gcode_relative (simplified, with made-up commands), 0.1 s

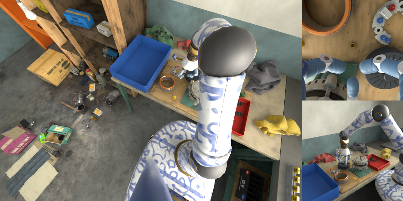R 480 202 111, 0 0 -100, 90 -43 0, 23, tips 0 -20 133, 17 10 133, -16 10 132. Base. Camera -8 179 711, 35 19 -91, 48 -88 0

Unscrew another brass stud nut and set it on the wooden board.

G91 G1 X-1.0 Y-1.6 Z9.4 A-0.3 B0.0 C-10.9 S23.1
